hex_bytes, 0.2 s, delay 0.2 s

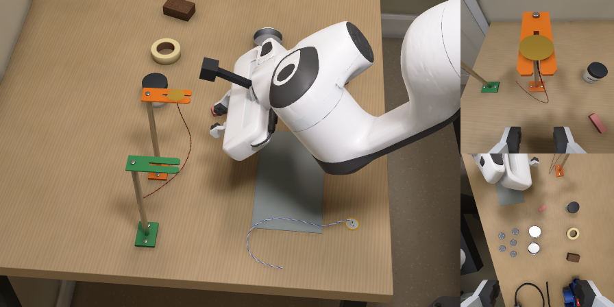R 16 733 1073, -5 99 -15, -97 -1 25, 80. L -37 948 833, -74 67 8, 11 0 99, 34. Camera 1099, -2 78 62, 100 2 0

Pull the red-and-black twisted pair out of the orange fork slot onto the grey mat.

8017FF8008008008000008868198DD7F1829810936
